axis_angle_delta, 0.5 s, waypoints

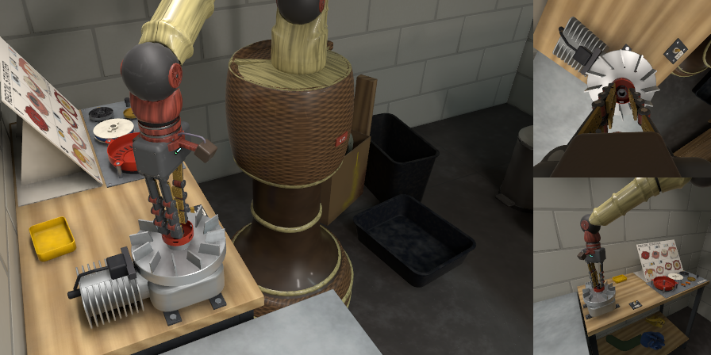R 286 -706 156, 0 2 -100, -29 96 2, 26. Base. Camera 831 -1110 718, -52 62 -58, 77 64 0

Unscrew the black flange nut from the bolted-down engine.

position: 0.0 0.0 -0.2; rotation: -0.01 0.02 -1.00 37.7
